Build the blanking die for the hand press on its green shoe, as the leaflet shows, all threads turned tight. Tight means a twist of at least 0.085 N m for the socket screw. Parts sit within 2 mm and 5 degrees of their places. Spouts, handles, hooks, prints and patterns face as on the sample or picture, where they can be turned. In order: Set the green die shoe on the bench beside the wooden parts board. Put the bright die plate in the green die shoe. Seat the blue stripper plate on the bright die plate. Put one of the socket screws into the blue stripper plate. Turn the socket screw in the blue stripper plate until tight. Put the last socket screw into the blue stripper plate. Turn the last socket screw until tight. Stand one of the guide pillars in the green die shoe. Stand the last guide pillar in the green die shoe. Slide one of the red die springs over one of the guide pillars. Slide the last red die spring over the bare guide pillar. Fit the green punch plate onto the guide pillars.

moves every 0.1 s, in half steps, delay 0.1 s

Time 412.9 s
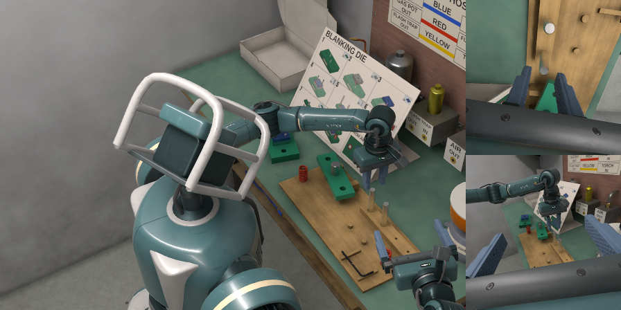C542 R566733446492507599599490509110e530792382 L567784526500600501406500467034e498743551

L498536504
L499538502
L500532500
L500524500
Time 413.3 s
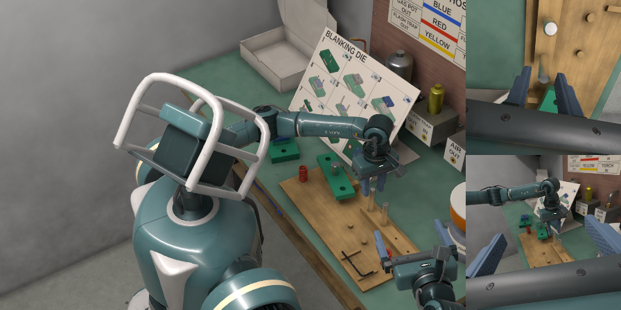C542 R566733446492507599599490509110e530792382 L567792527500600501406500467034e497746552

L500512500
hold
hold
L500500500500500500466
hold
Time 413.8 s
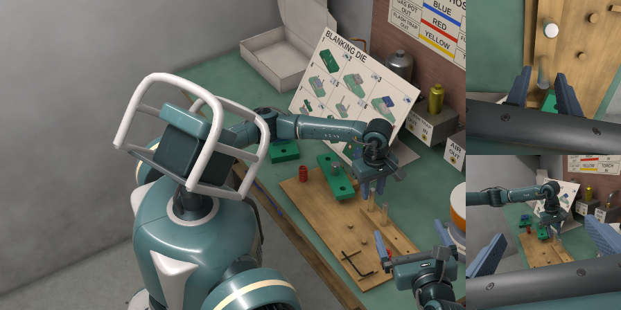C542 R566733446492507599599490509110e530792382 L567794527500600501406500467034e496747551

hold
hold
hold
hold
